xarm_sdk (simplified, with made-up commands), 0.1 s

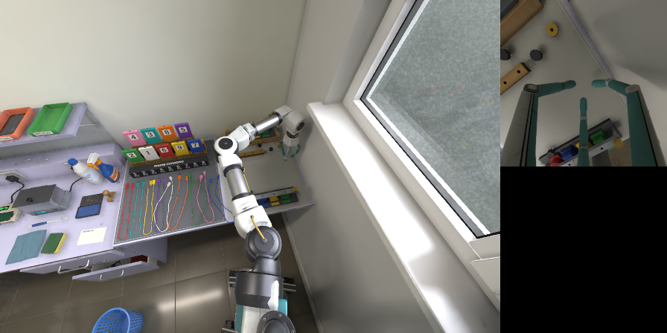R -69 -779 86, -3 -5 -100, -69 73 -2, 38, tips 0 -25 199, 22 13 199, -22 12 200. Base. Head -84 56. Camera 78 -82 999, 6 -55 -83, -99 -11 0
arm.set_servo_cartesian([-68.9, -779.3, 85.7, -179.1, -3.0, -136.5])
arm.set_gripper_position(183)
arm.move_thumb(0.0, -25.0, 199.4)
arm.move_index(22.1, 12.6, 199.2)
arm.move_middle(-22.0, 12.5, 199.6)
base.move(0.0, 0.0, 0.0)
head.move(-83.8, 56.0)

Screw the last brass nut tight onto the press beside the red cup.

arm.set_servo_cartesian([-47.1, -865.9, 85.2, -180.0, -5.1, -116.0])
arm.move_thumb(0.0, -25.0, 199.3)
arm.move_index(22.1, 12.8, 199.1)
arm.move_middle(-22.2, 12.5, 199.5)
base.move(0.0, 0.1, 0.0)
head.move(-83.7, 56.0)
